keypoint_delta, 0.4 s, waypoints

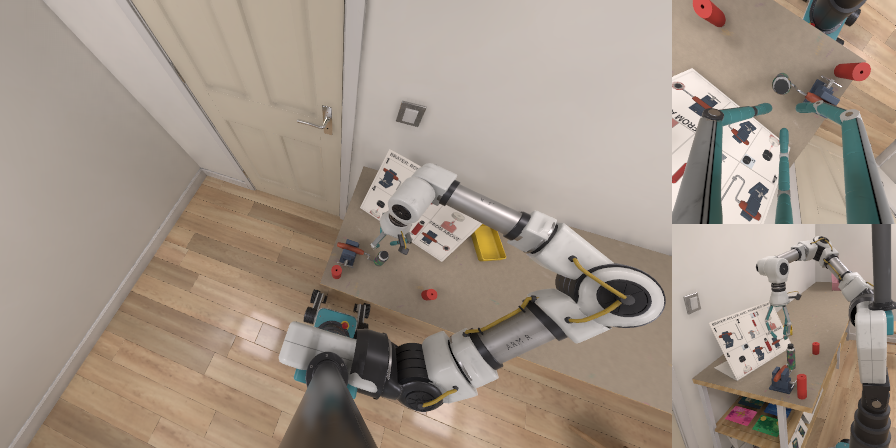R 162 736 228, 0 100 0, -92 0 38, 42, tips 0 -28 200, 24 14 200, -24 14 200. Base. Camera 944, 0 93 36, 100 0 0

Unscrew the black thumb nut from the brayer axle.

R511502466496500504503500496t500500500i500500500m500500500 B500500500
